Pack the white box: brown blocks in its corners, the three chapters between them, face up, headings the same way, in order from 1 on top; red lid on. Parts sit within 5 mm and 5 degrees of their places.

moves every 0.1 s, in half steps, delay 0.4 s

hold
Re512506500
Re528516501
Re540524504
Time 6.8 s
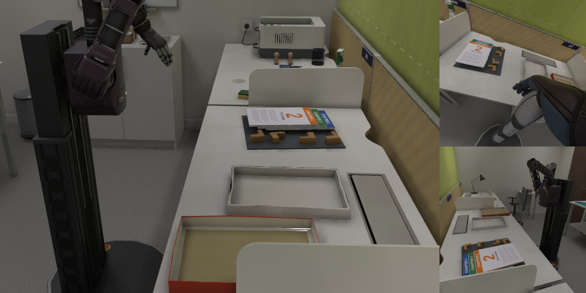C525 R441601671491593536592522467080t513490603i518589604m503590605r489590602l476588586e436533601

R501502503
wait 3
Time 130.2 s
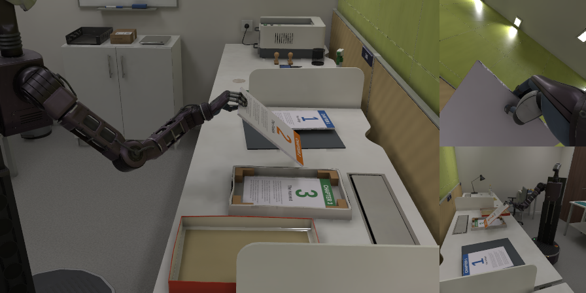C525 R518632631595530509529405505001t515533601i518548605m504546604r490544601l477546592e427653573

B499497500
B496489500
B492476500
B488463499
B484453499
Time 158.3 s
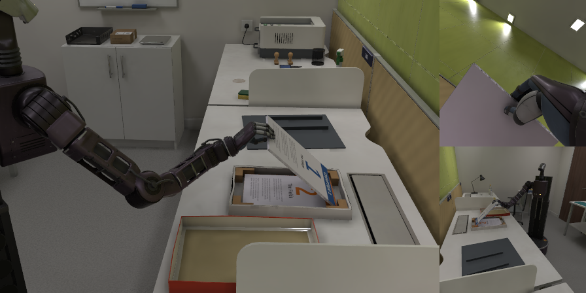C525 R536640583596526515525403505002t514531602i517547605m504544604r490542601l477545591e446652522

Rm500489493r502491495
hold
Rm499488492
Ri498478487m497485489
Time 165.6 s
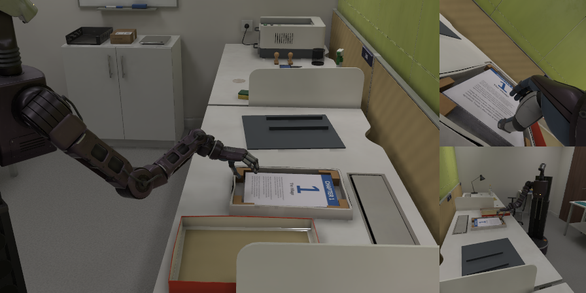C525 R519675590545589497589455493048t513508605i518569605m503568606r489569602l477571592e436657540

hold
R499500502
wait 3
R498488499t500492500i500508500m500509500r500508500l500505499
R498478499t500480499i500520499m500521500r500520500l500514495
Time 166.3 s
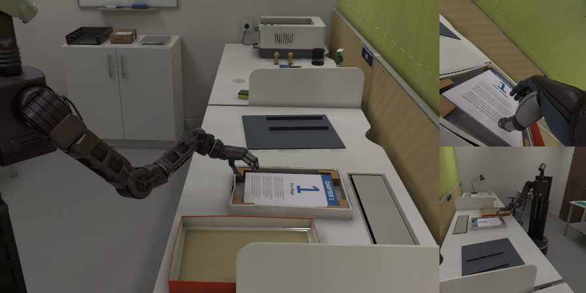C525 R519675590545589497589455493046t513510605i518569605m503568606r489569602l477571592e436657540

R498478499
Rl500509496
Rt500496499r500504500l499505498
hold
hold
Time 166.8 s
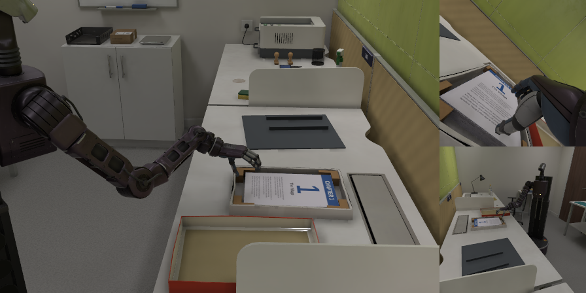C525 R519672590545589497589455494075t513496605i518584606m503583606r489583603l477581589e437657540

B503500500
B515501499
B531502499
B545503499
B552504499
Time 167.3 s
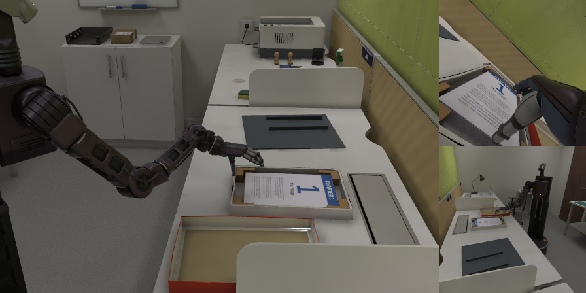C525 R520672590545589497589455493080t513489603i518589604m503589606r489590602l476586587e437657540

B552504498
B546504498
B532503499
B516502500
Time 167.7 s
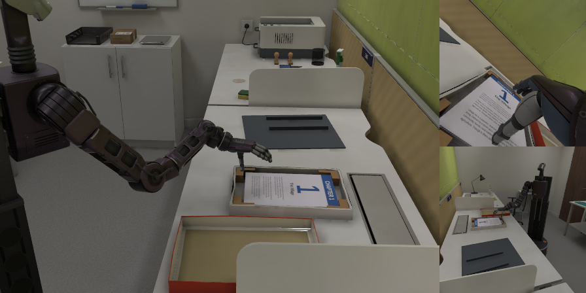C525 R529672599545589497589454493080t513489603i518589604m503589606r489590602l476586587e445657548

hold
B500500500
R497498501 B501500500
B503500500
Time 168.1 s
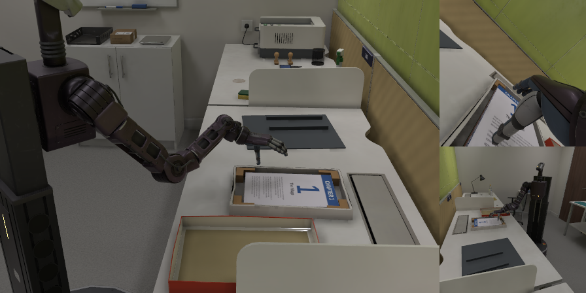C525 R542673611545589496589455493080t513489603i518589604m503589606r489590602l476586587e458657561

B505500500
B506500499
B507500499
B507501500
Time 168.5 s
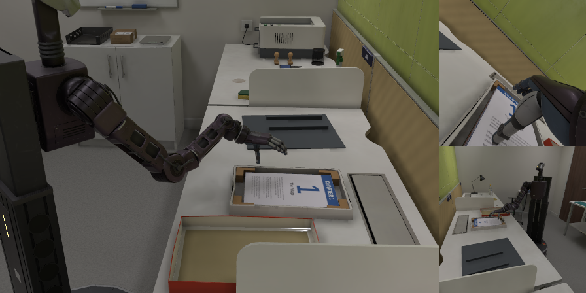C525 R541672611545589496589455493080t513489603i518589604m503589606r489590602l476586587e459657562

B508501500
B509501500
B510501500
B510501500
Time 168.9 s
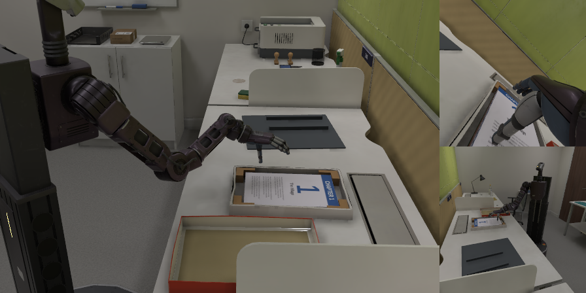C525 R544672613545589496589455493080t513489603i518589604m503589606r489590602l476586587e460657563

B510501499
B511500499
B511501500
B511501500
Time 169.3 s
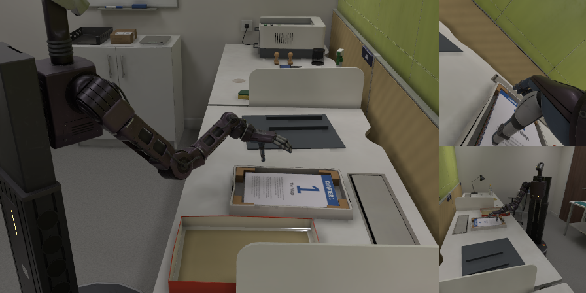C525 R546672616545589496589455493080t513489603i518589604m503589606r489590602l476586587e463657566

B511501500
B512501499
B511501499
B510501500
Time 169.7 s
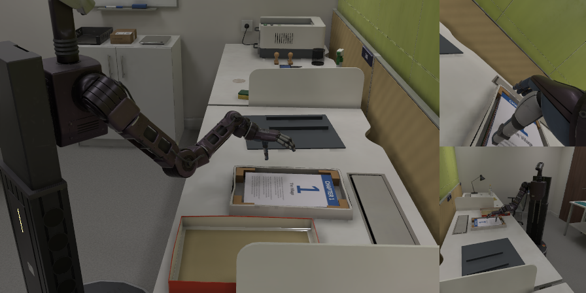C525 R549672618545589496589455493080t513489603i518589604m503589606r489590602l476586587e466657569

B510500500
B510501500
B509501499
B508501500
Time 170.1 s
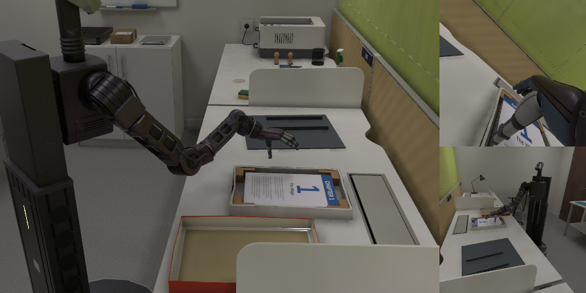C525 R553672622545589496589455492080t513489603i518589604m503589606r489590602l476586587e469657572

B508500500
B507500500
B506500500
B505501500
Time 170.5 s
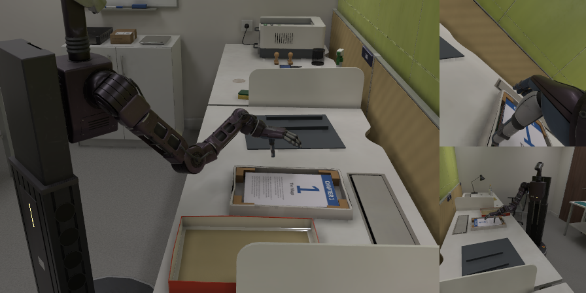C525 R556672624545589496589455492080t513489603i518589604m503589606r489590602l476586587e472657575

B504501500
B503500500
hold
hold
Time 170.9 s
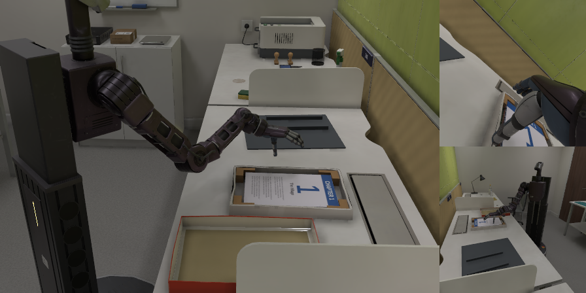C525 R558672626545589496589455492080t513489603i518589604m503589606r489590602l476586587e474657577

B500500499
B501500499
B502501500
B503501500
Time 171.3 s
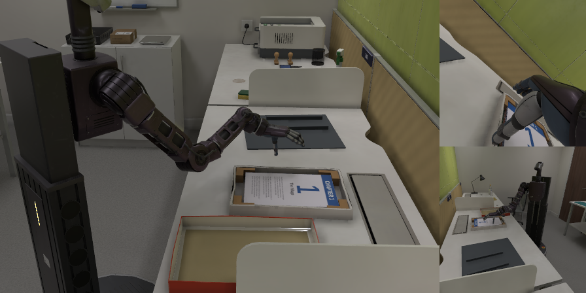C525 R558672627545589496589455492080t513489603i518589604m503589606r489590602l476586587e475657578

B504500500
B504500500
B504500500
B505501500
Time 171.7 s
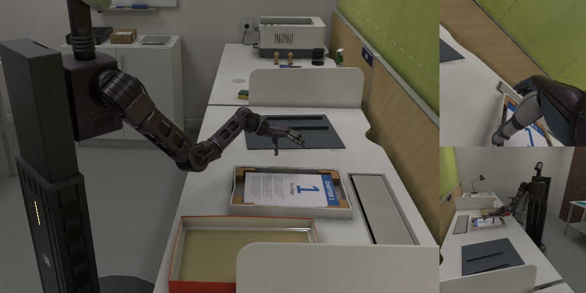C525 R559672627545589496589455492080t513489603i518589604m503589606r489590602l476586587e475657578

B506501500
B505501500
B505500500
B505500500
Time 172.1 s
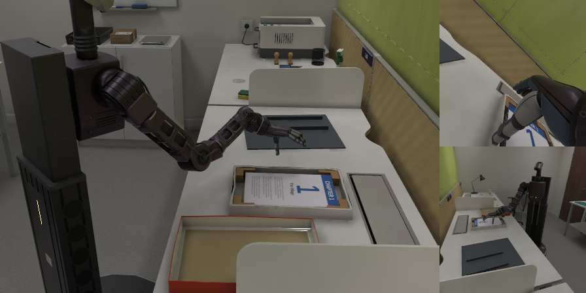C525 R560672628545589496589455492080t513489603i518589604m503589606r489590602l476586587e476657579

B505500500
B499500500
B493499501
B488498501
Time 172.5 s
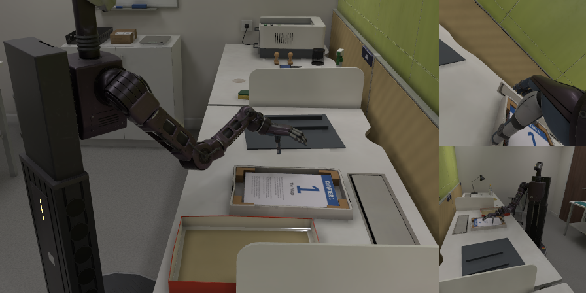C525 R561672630545589496589455492080t513489603i518589604m503589606r489590602l476586587e478657581

hold
hold
hold
hold
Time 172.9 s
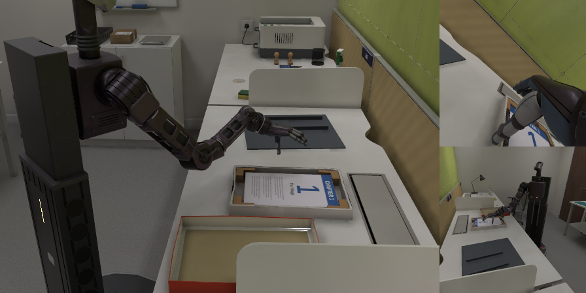C525 R561672629545589496589455492080t513489603i518589604m503589606r489590602l476586587e478657581

hold
hold
hold
hold
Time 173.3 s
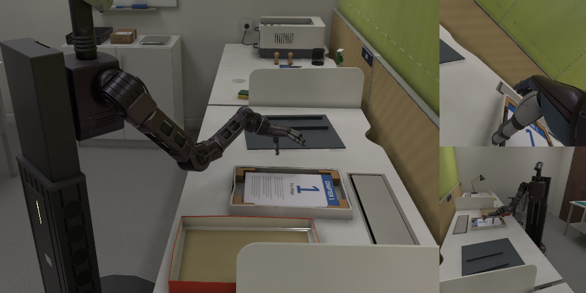C525 R560672628545589496589455492080t513489603i518589604m503589606r489590602l476586587e476657579

hold
hold
hold
hold
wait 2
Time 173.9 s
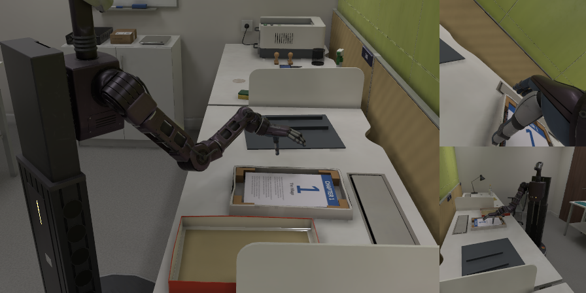C525 R559672628545589496589455492080t513489603i518589604m503589606r489590602l476586587e476657579

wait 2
B497500500
B495500500
B494499500
B500500500
Rt506504501i500503499m500501500
Rt531523501i501508497m500508498r500503499l500502499
Rt548548489i503521488m500520495r499512495l498505497
Rt541568472i504525483m501530487r498519491l494511492
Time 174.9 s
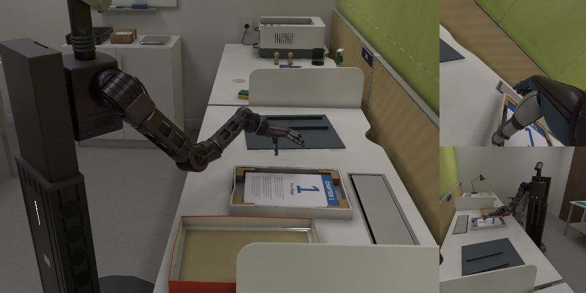C525 R558672627545589496589455492080t513489603i518589604m503589606r489590602l476586587e475657578

Rt508573461i503522482m501526486r497522485l492512490
Rt485553469i502513487r497516488l493510490
Rt483525486i501503497m500508493l496506493
Rt490507497i499497503m500502498r499505495l498504495
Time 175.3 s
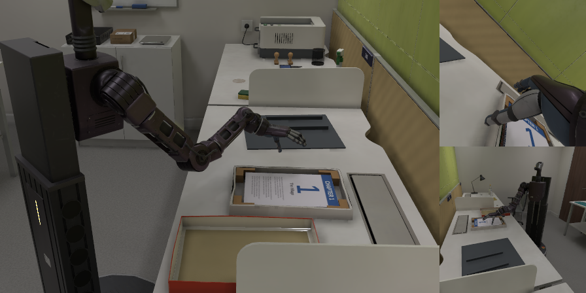C525 R559672628545589496589455492075t544511604i519598600m503599604r489595601l476588585e475657579

Rt497494505i494477518m499479513r500493505l498502497
Rt493482510i492450524m499438513r502459516l501482511
Rt485470509i494434516m501418483r505424499l509448508
Rt475464500i498449505m502439460r506429466l514435483
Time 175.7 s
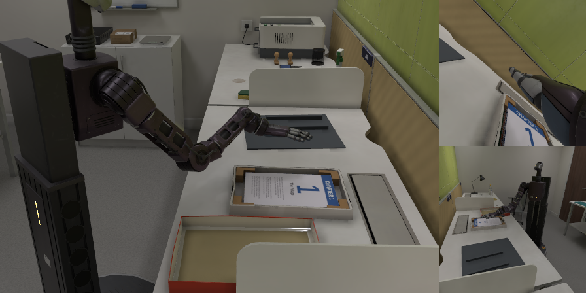C525 R559672627545589496589455492026t552584564i522619583m504625590r486618586l468600576e475657578

Rt478471495i500474498m502474463r504460458l510456464
Rm501495483l507485469
Rt492491496i500497499
Rt496497497i500497499r500500496l501500496
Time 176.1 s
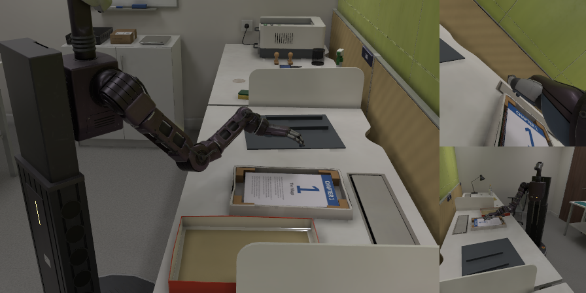C525 R559672627545589496589455492000t542568574i514571608m503562600r488573600l471577588e475657578

R512502484i501495499
R534508457t499499499l500500499
R550512435501500503500r500500499
R554512428i500499500
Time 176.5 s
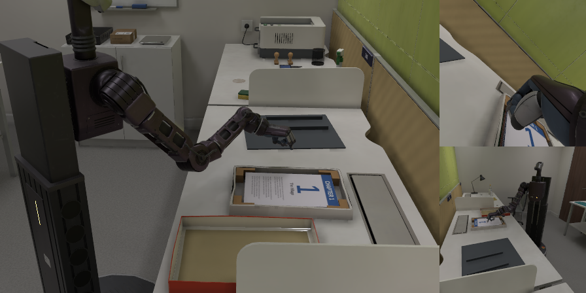C525 R559672627545589496589455492000t520539569i514545606m505537563r492533559l481532552e475657578

R556512429501498503500
R556512429
R555512431501500503500
R553512429501500503500
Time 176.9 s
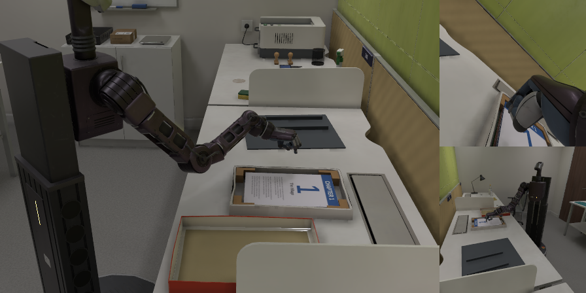C525 R564674620545589496589455492000t518537567i515540605m505536563r492534556l481532550e478656574

R553512429
R556510429
R551510433499500502500
R546510441501500503500
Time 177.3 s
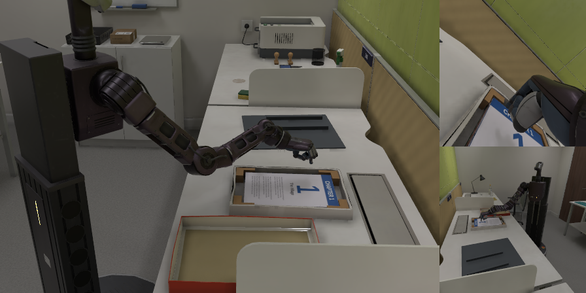C525 R576676606543590497590457493000t518537567i515540605m505536563r492534556l481532550e483654567

R533508455
R525502468
R511500483
hold
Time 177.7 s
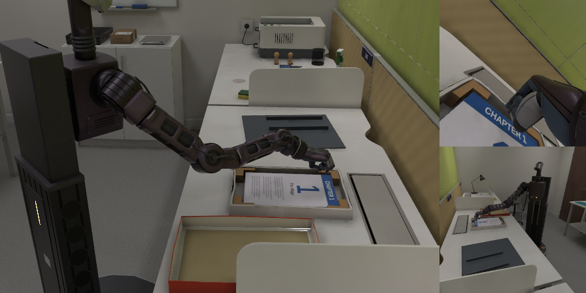C525 R587679592542591497591458493000t518537567i515540605m505536563r492534556l481532550e488649562

hold
hold
hold
hold
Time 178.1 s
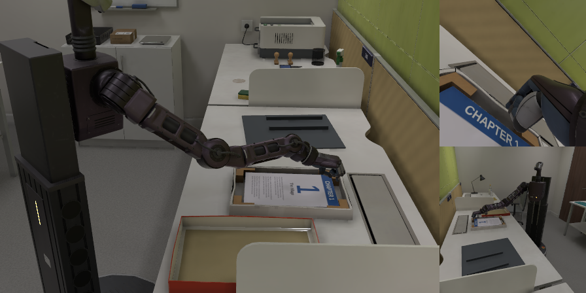C525 R593680585541591497591459493000t518537567i515540605m505536563r492534556l481532550e491645561

R498498503
hold
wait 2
R504516498500498500500
R509534496
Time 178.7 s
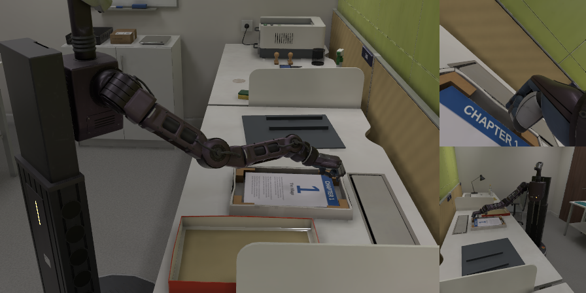C525 R593681585541591497591459493000t518537567i515540605m505536563r492534556l481532550e491645561

R507542497499498502500
R502538501
R497534501
R497532501
R493520500
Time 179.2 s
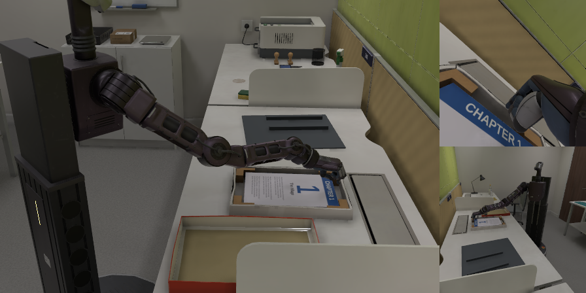C525 R594684585541591497591459494000t518537567i515540605m505536563r492534556l481532550e492643563

R487508502
R483500501
R484498499
R491484499t500499501
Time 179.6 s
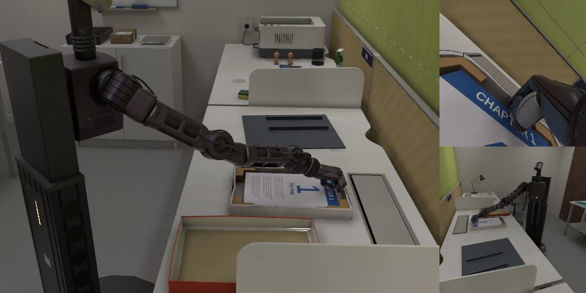C525 R594691585540592497591460494000t518537567i515540605m505536563r492534556l481532550e494640567

R500466500
R503440499
R500426500
R497444501
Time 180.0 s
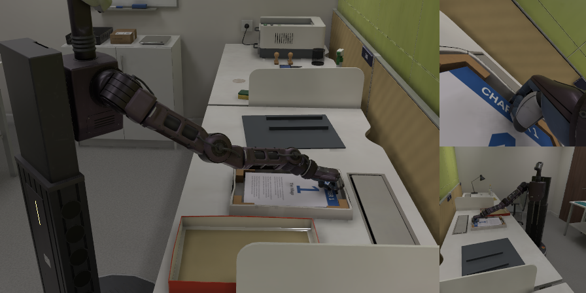C525 R592692585540592497591460494000t518538567i515541605m505536563r492534556l481532550e492643565

hold
hold
hold
R497474501e504494486
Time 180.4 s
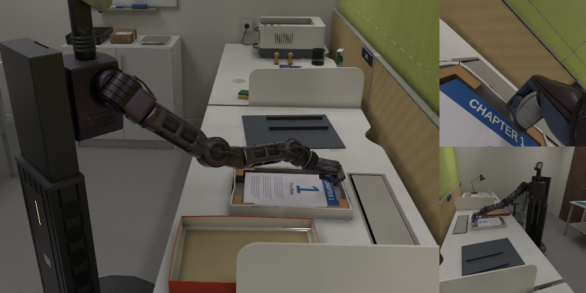C525 R593683585540592497591460494000t518537568i515540605m505536563r492534556l481532550e492644561

R497454501
R498458499
hold
R497496501
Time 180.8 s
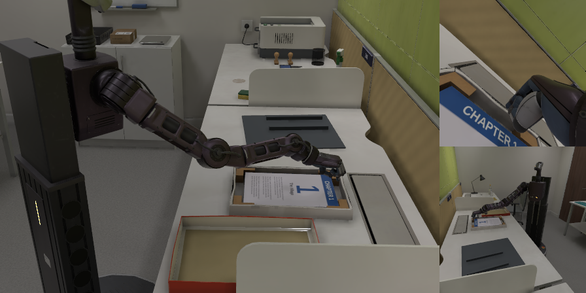C525 R593680585540592497591460494000t518537568i515540605m505536563r492534556l481532550e492644560

hold
hold
B498502497
B493510490
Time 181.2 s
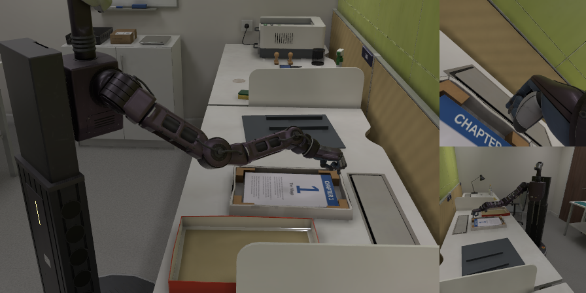C525 R593674585540592497591460494000t518537568i515540605m505536563r492534556l481532550e492643558

B485521479
B477532469
B470542460
B466549454
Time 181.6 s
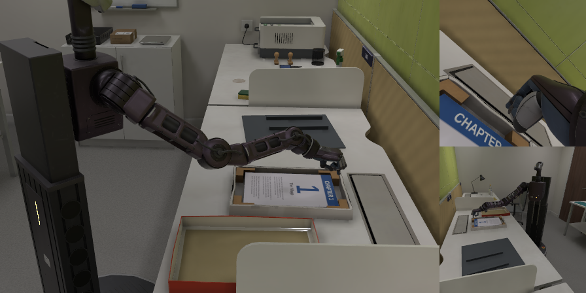C525 R592674584540592497591460494000t518537568i515540605m505536563r492534556l481532550e492643558

B464553449
B464553448
B465552449
B467548453
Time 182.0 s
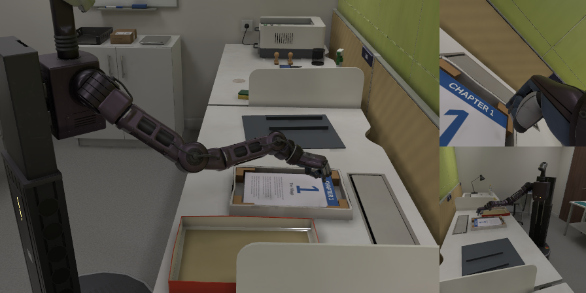C525 R575674569539592493590460485000t518537568i515540605m505536563r492534556l481532550e476644553

B471541459
B477532468
B485521479
B493511489
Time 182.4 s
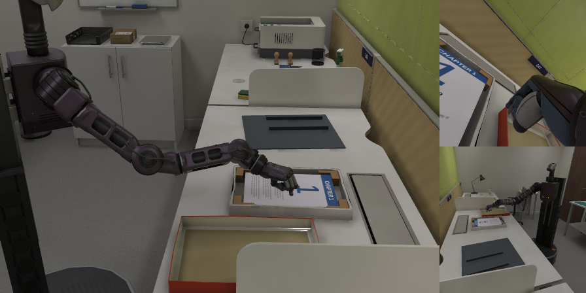C525 R546673550538592487587460472000t518537568i515540605m505536563r492534556l481532550e446643548

hold
hold
hold
hold
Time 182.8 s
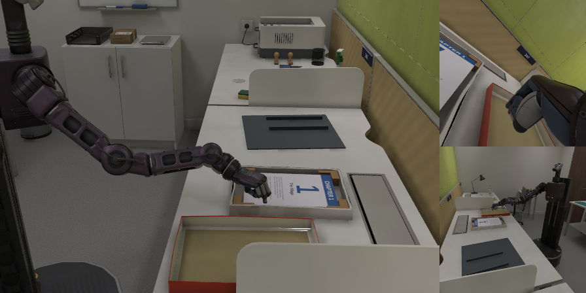C525 R528673540537591484584460465000t518537568i515540605m505536563r492534556l481532550e426643548

hold
hold
hold
hold
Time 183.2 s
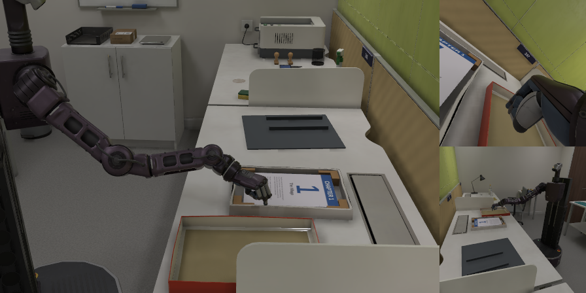C525 R529674540537592484584460464000t518537568i515540605m505536563r492534556l481532550e425643548

Rt500501504i499505502m500500502
Rt499496520i499520503m499502514r500499508l500499503
Rt497477534i501532503m498518533r499506529l501499518
Rt496457530i503538500m498538537r498528544l498516537
Rt497460515i504533496m499545526r498550536l494545535
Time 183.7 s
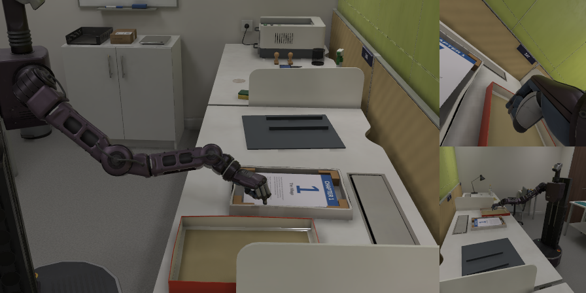C525 R529674540537592484584460464000t518537568i515540605m505536563r492534556l481532550e425643548

Rt498473501r499545516l494554515
Rm500519501r500528502l498534499
Rr500513498l501514495
R496498500t500504501i500500499m500498499r500500499l501498501
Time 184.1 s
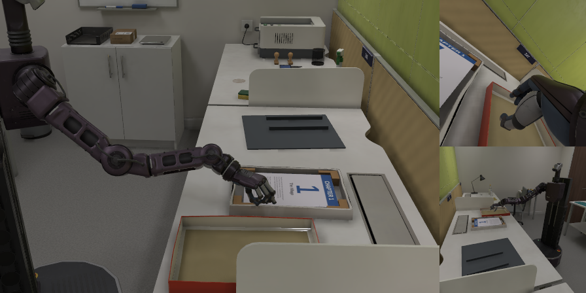C525 R529674540537592484584460464049t514507605i516575608m503562602r490548596l480538581e425643548

R467500484500494500500t500515501i500491500m500489500r500491499l500487504
R428500465501488503500t500515501m500489500r500489500l500487504
R400500449502484504500t500511500i500493499m500488500r500489500
R392500447501482506500t500508500i500492499m500489500r500490500
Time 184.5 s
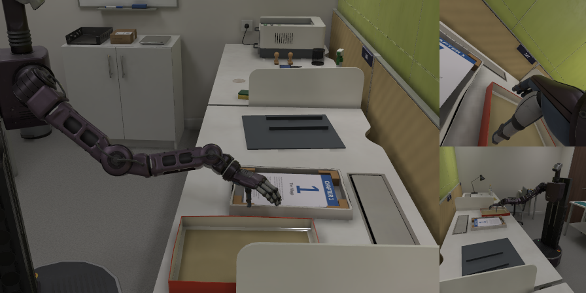C525 R529674540537592484584460464080t513490603i518585606m503588606r490587603l477584588e425643548

R394502451501482506500t500504500i500496500m500495500r500496500
R394502451501480506500t500504500i500496500m500496500r500496500
R394502451501482506500
R395502449501482506500t501515498i500491499m500495499e401458410
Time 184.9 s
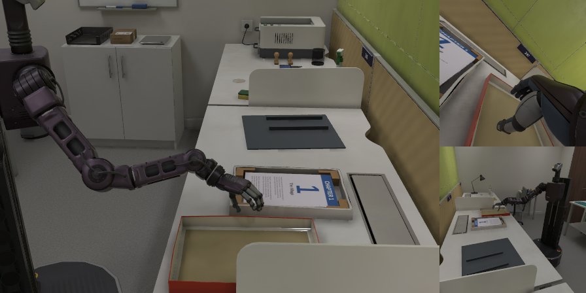C525 R515674533536592488588461471055t513506605i518575606m503573606r490574602l477570592e414649536

R395502449501482506500t500503500i500498500m500498500
R397502450501482506500t500497500m500501500
R402504453501482506500m500502500
R407508456501484506500
